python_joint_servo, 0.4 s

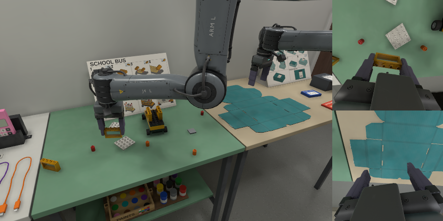R joints -42 9 -9 133 59 -91 -47, 170 -291 965, 0 0 -100, 0 -100 0, 94. L joints -7 -2 37 96 -51 -87 -20, 321 404 882, 0 0 -100, -55 -83 0, 63. Torso joints 631. Base. Camera -282 600 1332, 69 -51 -51, -60 -80 0
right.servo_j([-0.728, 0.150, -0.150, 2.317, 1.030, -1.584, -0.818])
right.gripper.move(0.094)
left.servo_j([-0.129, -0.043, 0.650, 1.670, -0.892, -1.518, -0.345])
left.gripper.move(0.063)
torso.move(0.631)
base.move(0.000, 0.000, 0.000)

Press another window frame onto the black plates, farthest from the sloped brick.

right.servo_j([-0.729, 0.148, -0.149, 2.318, 1.030, -1.583, -0.820])
left.servo_j([-0.250, -0.149, 0.407, 1.890, -0.786, -1.615, -0.117])
left.gripper.move(0.053)
